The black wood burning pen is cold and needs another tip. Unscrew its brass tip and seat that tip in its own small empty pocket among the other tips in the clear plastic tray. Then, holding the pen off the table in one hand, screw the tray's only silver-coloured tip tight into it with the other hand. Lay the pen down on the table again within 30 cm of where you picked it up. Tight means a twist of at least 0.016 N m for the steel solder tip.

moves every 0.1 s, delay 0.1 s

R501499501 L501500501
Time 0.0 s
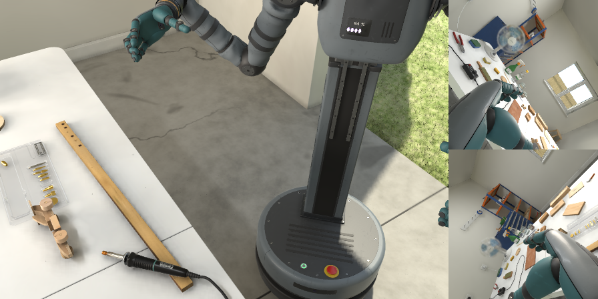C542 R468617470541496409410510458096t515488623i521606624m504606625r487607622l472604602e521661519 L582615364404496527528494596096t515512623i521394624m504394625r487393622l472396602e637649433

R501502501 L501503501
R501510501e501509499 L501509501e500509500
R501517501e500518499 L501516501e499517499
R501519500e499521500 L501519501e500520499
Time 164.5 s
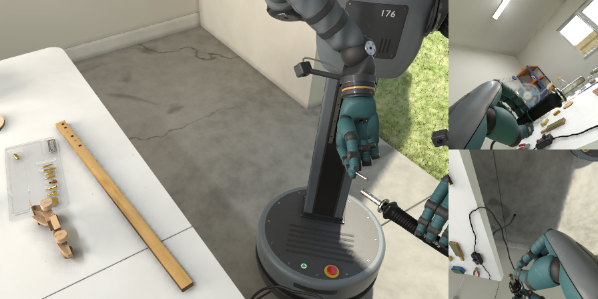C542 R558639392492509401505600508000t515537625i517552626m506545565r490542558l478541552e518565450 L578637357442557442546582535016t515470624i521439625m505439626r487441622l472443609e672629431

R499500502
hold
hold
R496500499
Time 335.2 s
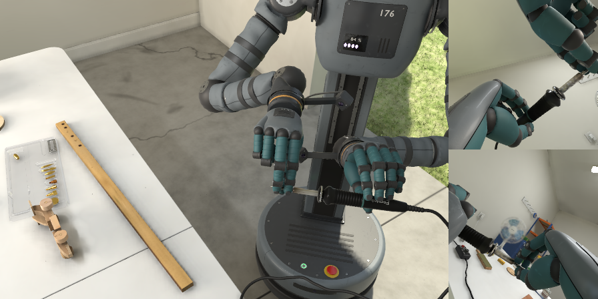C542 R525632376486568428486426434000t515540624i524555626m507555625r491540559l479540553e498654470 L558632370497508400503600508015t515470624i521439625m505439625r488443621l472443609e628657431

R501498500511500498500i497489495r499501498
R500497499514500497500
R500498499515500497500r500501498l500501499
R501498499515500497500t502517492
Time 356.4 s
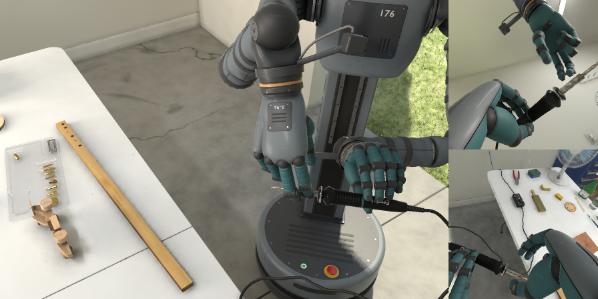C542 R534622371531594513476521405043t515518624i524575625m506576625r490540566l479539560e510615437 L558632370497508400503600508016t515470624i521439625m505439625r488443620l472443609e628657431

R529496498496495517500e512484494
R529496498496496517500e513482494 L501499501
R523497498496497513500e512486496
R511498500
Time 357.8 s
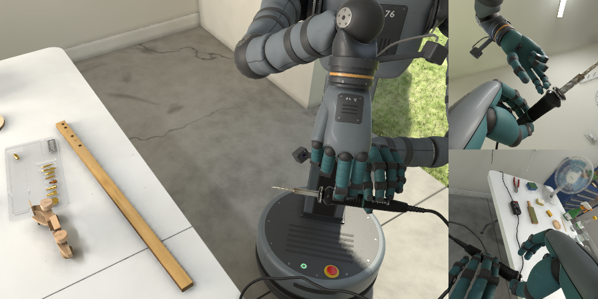C542 R547620369503600508478508403043t515518624i524575625m506576625r490540566l479539560e517607434 L558632370497508400503600508016t515470624i521439625m505439625r488443620l472443609e628658431

R501499502
hold
R501504502
R501513503e493504502
R500517503e490503503
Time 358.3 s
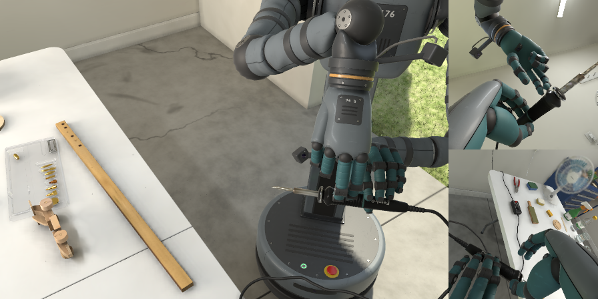C542 R547623370503600508479508403043t515518624i524575625m506576625r490540566l479539560e515608435 L559632370497508400503600508016t515470624i521439625m505439625r488443620l472443609e628658431

R500516503e490503504
R501514503e494503502
R501511503
R501510502t500505500i500495500m500495500
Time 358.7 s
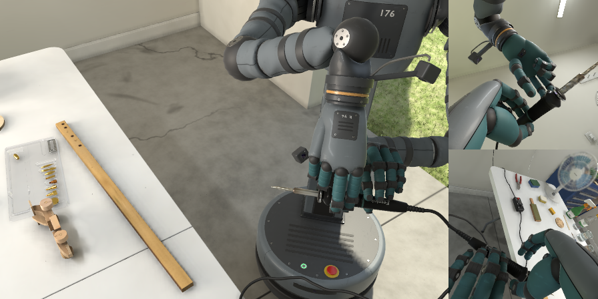C542 R547629370503600508479508403043t515518624i524575625m506576625r490540566l479539560e512610436 L558632370497508400503600508016t515470624i521439625m505439625r488443620l472443609e628657431

R500510502
R500508502m500495500
Rt500502500m500499500 Lt504480494i499509497m499506498r500501499
Rt500507499i500497499m500497499r500500498l500501498
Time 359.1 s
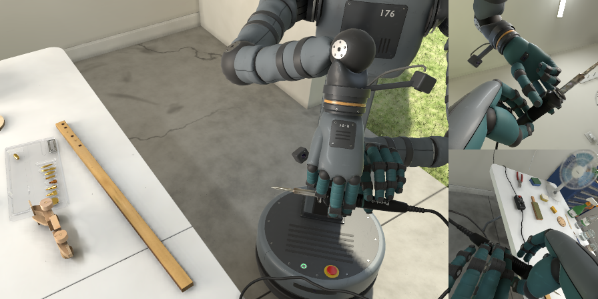C542 R547633370503600508478508403033t516522624i524571625m506570625r490540566l479539560e511612437 L558633370497509400503600508016t515470624i521439625m505439625r488443620l472443609e628657432

R501499501t499500500i500499500m500499500r499500500l500501500
Rt500504499i500497499m500497499r500500499l500500499
Rt500500501i500499500m500499500r500500501l500500501
Rt500503500i500496500m500496500
Rt500503501
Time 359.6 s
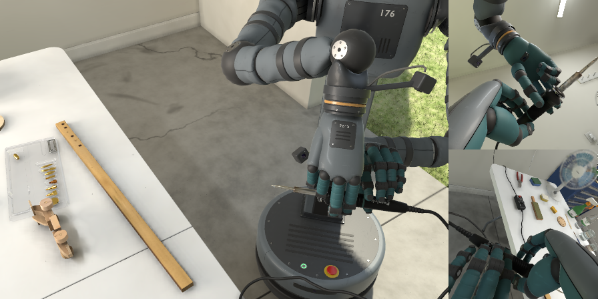C542 R547633370503600508478508403026t515526624i524567625m506567625r490540566l479539559e511612437 L558632370497508400503600508015t516469624i521439626m504439626r488443619l472443609e628657432

Rt500504500i500497500m500496500
Rt500504500i500496500m500496500 Lt502481493i499511496r500498501
Rt499500499m500498500
Ri500496500m500501500
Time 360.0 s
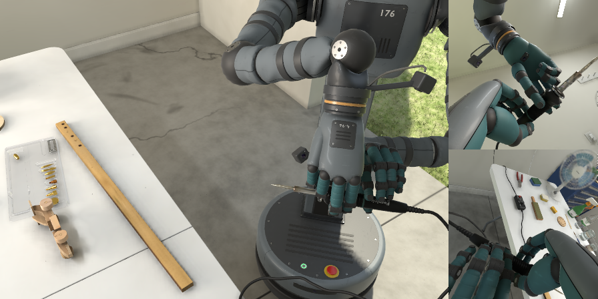C542 R547633370503600508479508403021t515529625i524564625m506564625r490540566l479539560e511612437 L558632370497508400503600508015t516469624i520439625m504439626r488442620l472443609e628657432

Rt500502500i500501500m500499500
Rt500508499i500499500m500497499r500500499l500500499
Rt501511498i499498499m500495499r500500497l500500497
Ri499496499l501500497
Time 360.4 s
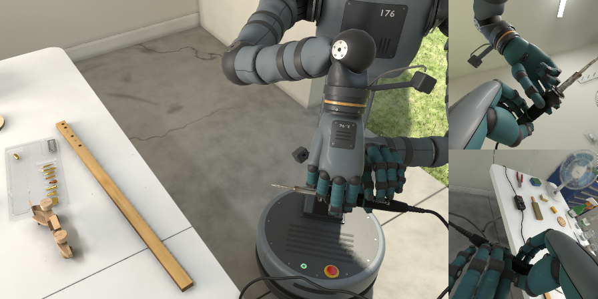C542 R547633370503600508479508403020t515529624i524563625m507564625r490540565l479539559e511612437 L558632370497509400503600508015t515469624i520439625m504439626r488441620l472443609e628657431

Ri499495499m499495498r500500497
Rm499495498r500500497l501501498
Rt501509498l501500498 Lt502482494
Rr500500497l500500498
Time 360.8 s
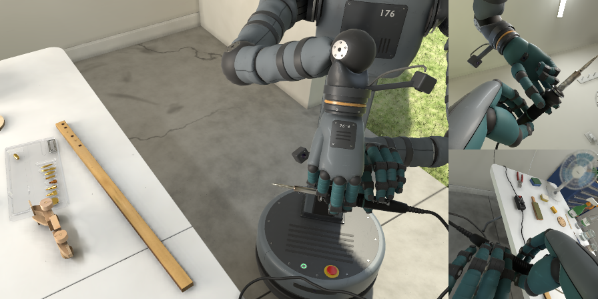C542 R547633370503600508479508403018t515530624i523562625m506563625r490540561l479540555e511612437 L558632370497508400503600508015t516469624i520439625m504439626r488441620l472443609e628657431

Rr500500497l500500498
Rt501515496i499493498m500493498l500500498
Rt502519494i499491497m500491496r500501498l500501498
Rt502520494l500501498
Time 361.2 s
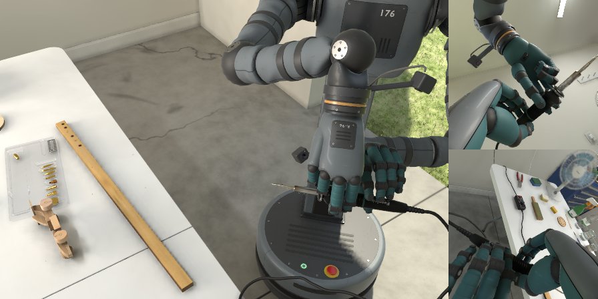C542 R547633370503600508479508403017t515531624i523562625m507563625r490540558l479540553e511612437 L558632370497508400503600508015t516469624i520438625m504439626r488441620l472443609e628657431

Ri499490497m499490496r500501499 Lt501482494
Rr499501499l500501499
Rl500501499
hold
Rt502520493r500501499
hold
Lt500491498i500506499m501503499
Lt500501500i500501500m500501500
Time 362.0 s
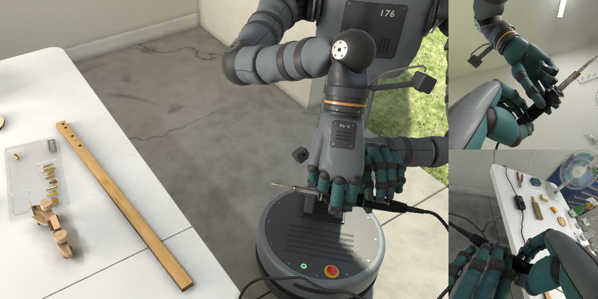C542 R547633370503600508479508403016t515531624i523562625m506562625r490542556l478542551e511612437 L558632370497508400503600508015t516469624i520438625m504439626r488441620l472443609e628657431

Li500499500m500499500r500499500l500499500
Lt500501500i500498500m500498500r500498500l500498500
Lt500501500i500497500m500497500r500497500l500497500
Lt500502500i500497500m500497500r500496500l500496500
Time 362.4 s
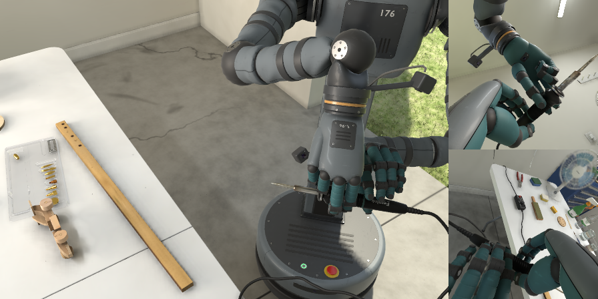C542 R547633370503600508479508403016t515531624i524562625m506562625r490542556l478542551e511612437 L558632370497508400503600508019t516472624i520437626m504438626r488440620l472442609e628657431

Lt500508500i500492500m500491500r500490501l500492500
Rt502513496i499493497m500493497r500501499 Lt499509500i500491500m500490500r500489501l500485500
Lt499506500r500491501
Li501497500r500495500l500491500
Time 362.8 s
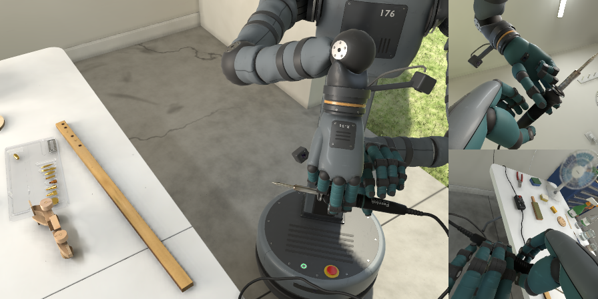C542 R547633370503600508478508403016t515531624i524562625m506562625r490543556l478542551e511612437 L558632370497508400503600508036t515479624i520428626m504428626r488430621l472429610e628657432

Rm499494498 Lm500499499
hold
hold
hold
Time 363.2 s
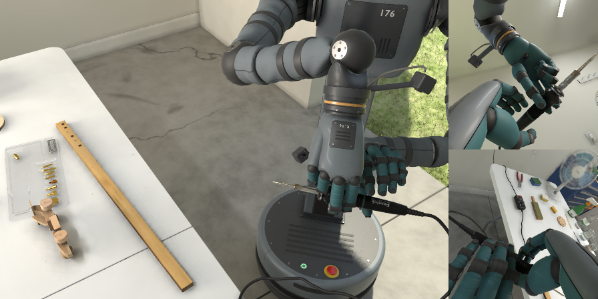C542 R547633370503600508478508403016t516531624i523562625m506562625r490543555l478542551e511612437 L558632370497508400503600508039t515480624i521426626m504426625r488426621l472424609e628657432

L501499504
L501499510
L501498516
L501498521
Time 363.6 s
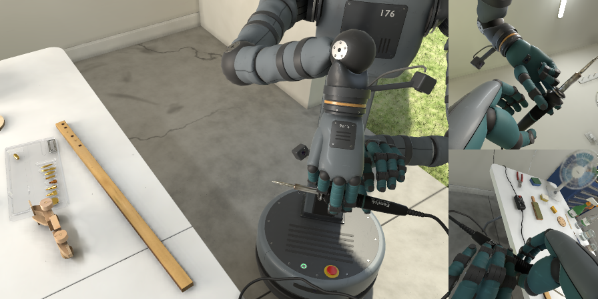C542 R547633370503600508478508403016t516531624i523562625m506562625r490543555l478542551e511612437 L559632372497508400503600508039t515480624i521426626m504426625r488426621l472424609e628658432

L501498526
L501497529
L501498523e500504504
Rt500513496i499492498 L501499511
